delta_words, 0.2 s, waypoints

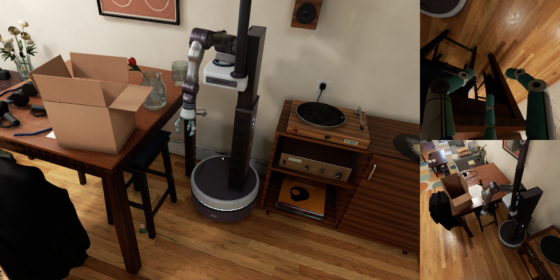R -96 833 1201, -10 98 -19, -27 -21 -94, 56, tips 0 -35 123, 30 18 123, -30 17 123. Camera 1729, 2 59 81, 100 -3 0

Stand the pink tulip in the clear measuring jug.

R down 21 open 1t500500500i500500499m500500500
